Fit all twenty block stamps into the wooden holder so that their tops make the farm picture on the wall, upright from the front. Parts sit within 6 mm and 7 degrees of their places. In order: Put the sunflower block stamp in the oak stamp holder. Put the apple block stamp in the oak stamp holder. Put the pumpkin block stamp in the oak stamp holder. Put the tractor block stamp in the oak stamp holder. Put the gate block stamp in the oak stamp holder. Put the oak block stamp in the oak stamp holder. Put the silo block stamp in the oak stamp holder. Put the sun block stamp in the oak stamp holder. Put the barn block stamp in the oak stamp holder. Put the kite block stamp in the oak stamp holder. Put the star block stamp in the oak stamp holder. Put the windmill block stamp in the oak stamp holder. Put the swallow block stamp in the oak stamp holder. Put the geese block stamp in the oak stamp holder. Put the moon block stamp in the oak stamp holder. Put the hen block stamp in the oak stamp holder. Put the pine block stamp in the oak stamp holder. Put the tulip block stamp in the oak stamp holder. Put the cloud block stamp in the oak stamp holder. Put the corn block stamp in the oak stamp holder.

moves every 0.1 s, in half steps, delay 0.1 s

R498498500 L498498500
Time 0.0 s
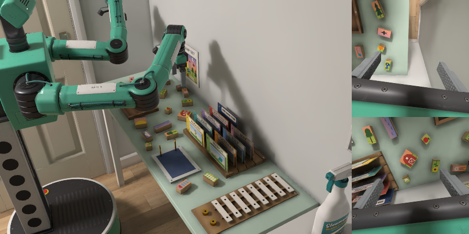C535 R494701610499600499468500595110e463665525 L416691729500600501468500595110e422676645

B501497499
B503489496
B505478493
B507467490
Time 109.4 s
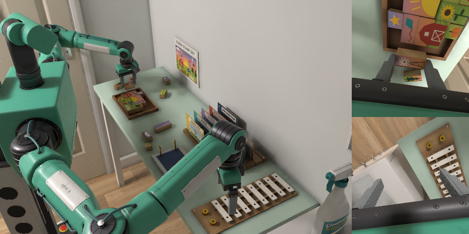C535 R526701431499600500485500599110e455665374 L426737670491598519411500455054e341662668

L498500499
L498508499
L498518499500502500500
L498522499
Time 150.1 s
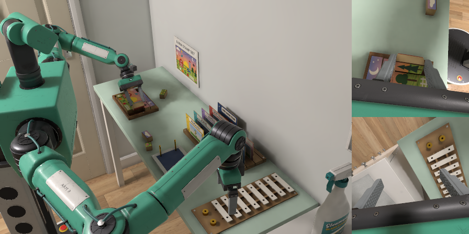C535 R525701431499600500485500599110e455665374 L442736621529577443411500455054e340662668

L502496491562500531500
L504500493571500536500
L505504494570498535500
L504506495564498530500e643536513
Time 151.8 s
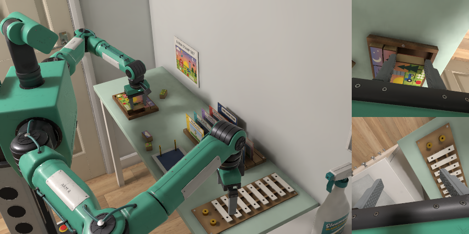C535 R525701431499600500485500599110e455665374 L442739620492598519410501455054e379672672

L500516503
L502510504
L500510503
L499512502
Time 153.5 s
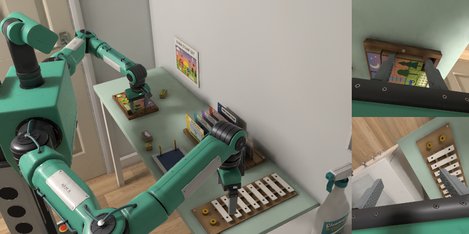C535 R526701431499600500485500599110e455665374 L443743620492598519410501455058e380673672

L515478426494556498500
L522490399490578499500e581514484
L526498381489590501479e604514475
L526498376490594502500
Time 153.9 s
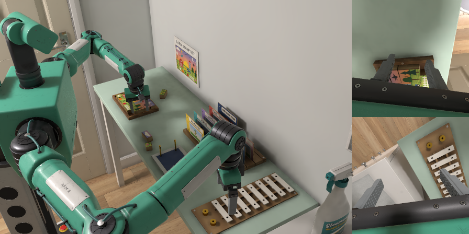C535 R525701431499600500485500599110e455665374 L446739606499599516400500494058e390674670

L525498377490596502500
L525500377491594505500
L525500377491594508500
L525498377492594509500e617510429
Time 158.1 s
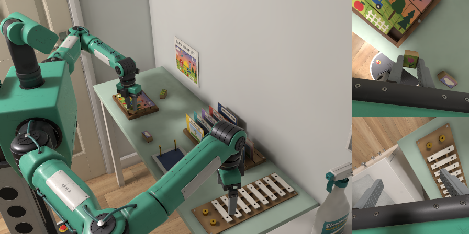C535 R525701431499600500485500599110e455665374 L436734608500600500580500440026e373668673

L478516554501572498500
L486516532502546501500
hold
hold
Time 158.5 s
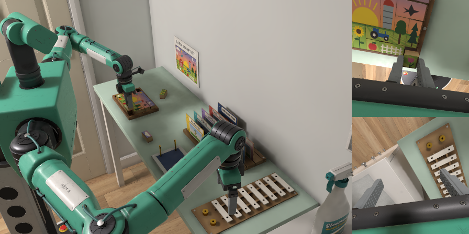C535 R525701431499600500485500599110e455665374 L432737618500600500546500411026e358666672

L498498499
hold
L498504499
L497512497500502500500
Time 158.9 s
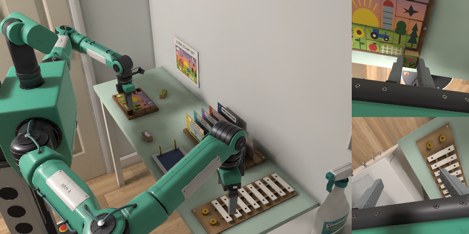C535 R525701431499600500485500599110e455665374 L432737618500600501546501411026e358666672

L497520497
L498522499
L502518501
L505512504
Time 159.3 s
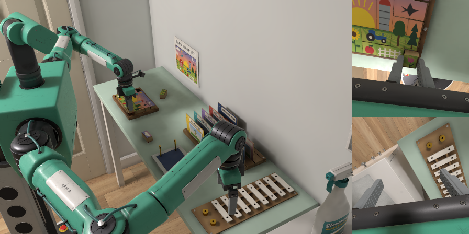C535 R526701431499600500485500599110e455665374 L432741618500600501545501411026e359667672

L503510505
L500512503
L498512499
L498508499
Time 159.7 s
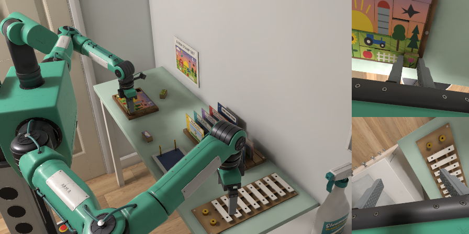C535 R526701431499600500485500599110e455665374 L433744619500600501545501411026e360667672

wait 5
L498498499
hold
hold
L498498499498500499510
L498498499498500499504
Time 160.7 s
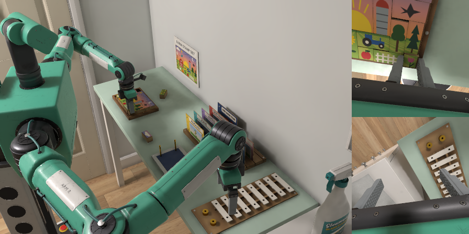C535 R526701431499600500485500599110e455665374 L433745619500600501545501411026e360667672

hold
L498490499
L498476499
L505470481
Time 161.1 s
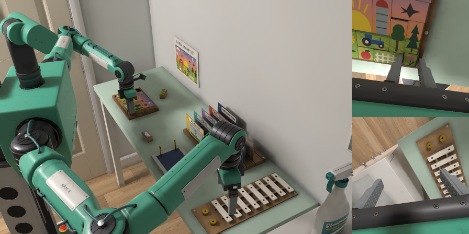C535 R526701431499600500485500599110e455665374 L433744618500600500545500411030e360667672

L516472459501498498500
L532482430500496500500e594510506
L544492407500496500535e633510500
L550498396500496500500
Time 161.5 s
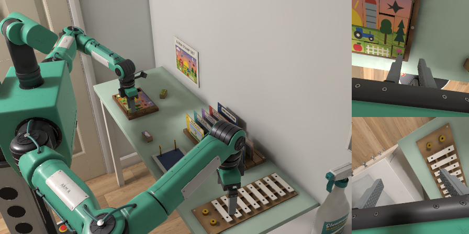C535 R525701431499600500485500599110e455665374 L437739610500600500546500411030e370668673

L547500394500496500500
L547498394500496500500
L547498394497494500500
L539508410
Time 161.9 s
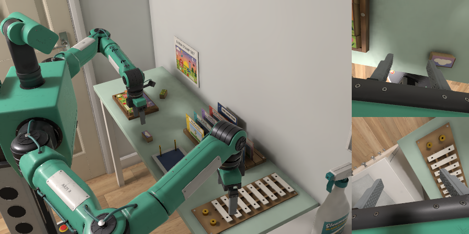C535 R526701431499600500485500599110e455665374 L448739587500600501549501413065e403672667

L528520435498498499500e582512459
L515518463e546506476
Le516504490
hold
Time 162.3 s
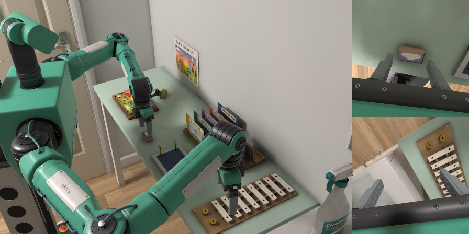C535 R526702430499600500485500599110e455665374 L455742572500600500551500414065e422675659

hold
L499500502
hold
hold
L499500502
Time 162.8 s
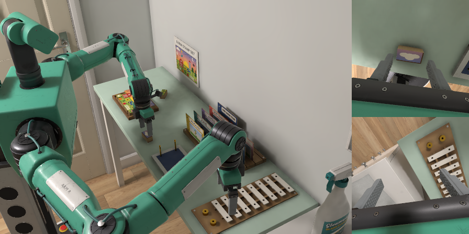C535 R526701430499600500485500599110e455665373 L455742572500600500551500414065e422675658

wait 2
L499520502
L499536502
L497530500
L499512502500500500482
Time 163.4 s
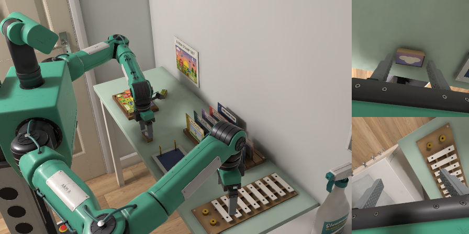C535 R526701430499600500485500599110e455665373 L455746573500600500551500414065e421677658

hold
hold
hold
L497492500
L497464500500500500490
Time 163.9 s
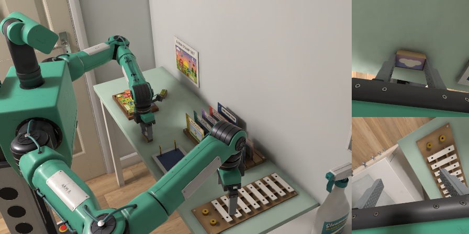C535 R526701430499600500485500599110e455665373 L455748573500600500551500414054e421678658

L496434505500496500500
L494434526500476500500
L489450551500454500500
L483472582500428500500
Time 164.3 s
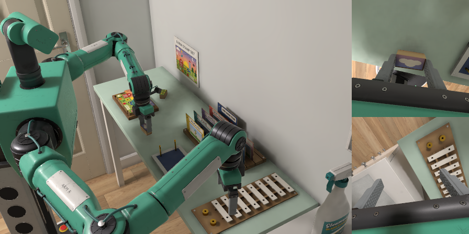C535 R526701430499600500485500599110e455665373 L454737575500600500557500418054e418673660

L480488605500410500500
L477496614500400500500
L479498615500398500500
L479500615500400500500
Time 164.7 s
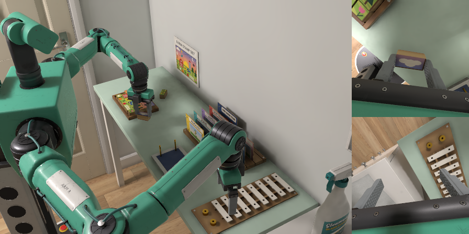C535 R525701431499600500485500599110e455665373 L451734596500600500595500468054e395671670

L480498614500400500500
L479498613502400501500
L479498613502400501500
L479498613500400500500
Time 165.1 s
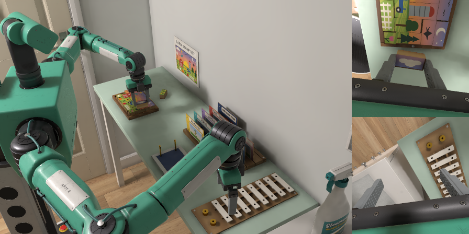C535 R525701430499600500485500599110e455665374 L446734620500600500591500543054e370668673

L479498613500400500500
L479498613501400498500
L479498613501400498500e450498492
L477498611500400500500e458502494
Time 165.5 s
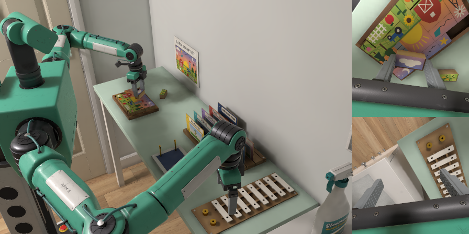C535 R525701431499600500485500599110e455665374 L442734645500600500536500593054e354665671

L478498607500402500500e470502496
L484506588500420500500e481498497
L487516565501442498500e494500501
L493512533503470500500
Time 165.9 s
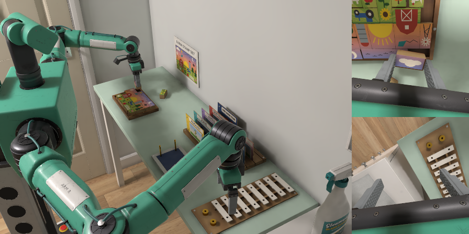C535 R525701431499600500485500599110e455665374 L438734668500600499467501594054e346665670

hold
L500498497500500500500
L498498496
L497500497
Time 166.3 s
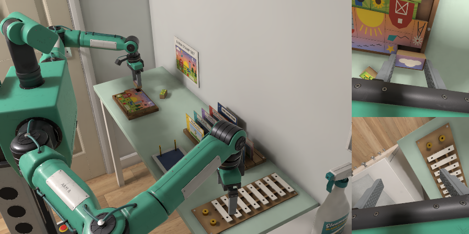C535 R526701431499600500485500599110e455665374 L437736672500600500454500589054e346665669

L498508496
L498518496500502500500
L500522497
L500522497
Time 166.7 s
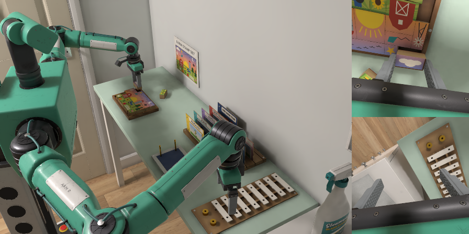C535 R525701431499600500485500599110e455665374 L437739672500600500455500589054e346665670

L497516495
L496508492
L495508493
L498512496
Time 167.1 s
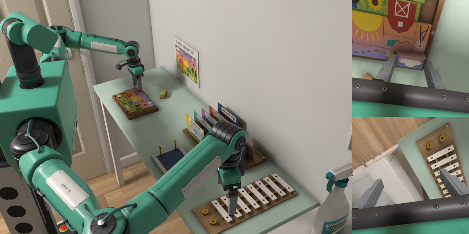C535 R526701431499600500485500599110e455665374 L437743671500600500455500589054e347665670

L498510499
L498504499
hold
hold
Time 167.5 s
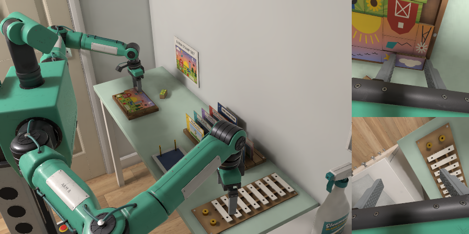C535 R526701431499600500485500599110e455665374 L437745671500600500455500589054e347665670

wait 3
L498496499
hold
L497496497
hold
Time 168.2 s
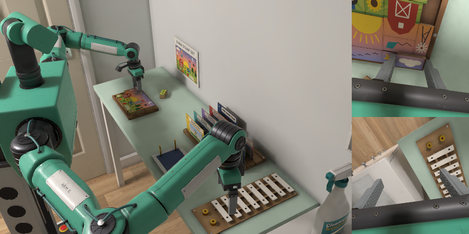C535 R525701431499600500485500599110e455665374 L437745671500600500455500589054e347665670

L498498499
L498498499500500500510
L498498499500500500504
L498496499
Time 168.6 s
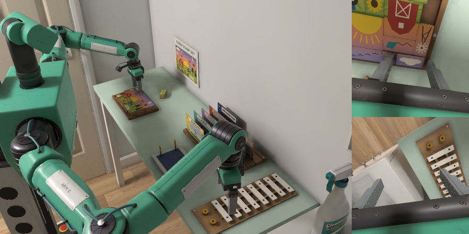C535 R525701431499600500485500599110e455665374 L437745670500600500455500589064e347665670

L498484499
L501472498500502500500
L522470492500514500500
L547474487500530500500
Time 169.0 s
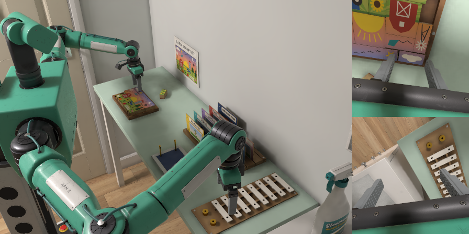C535 R525701431499600500485500599110e455665374 L438741670500600500457500590058e346665670

L577484483500546500500
L595494477500558500507
L604498475500564500500
L600500474501562498500
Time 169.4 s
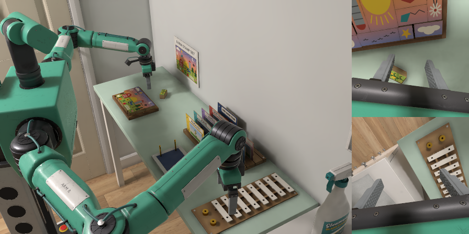C535 R526701431499600500485500599110e455665374 L455738666500600499493501600065e361667672

L578510479501548498500
L554520485501534498500e564504499
L526516493501518498500
hold
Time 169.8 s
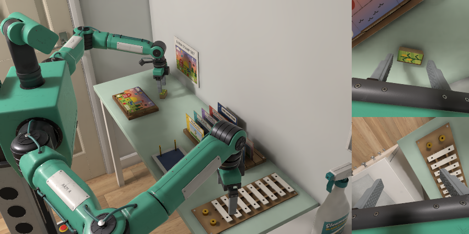C535 R526701431499600500485500599110e455665374 L471742663500600500526500597065e379669672

hold
hold
L498520499
L498538499
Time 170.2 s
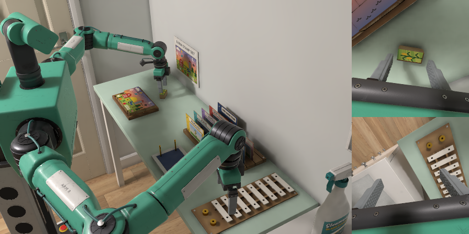C535 R525701431499600500485500599110e455665374 L471742663501600500526500597065e380669672

L498530499
L498512499500500500482
hold
hold
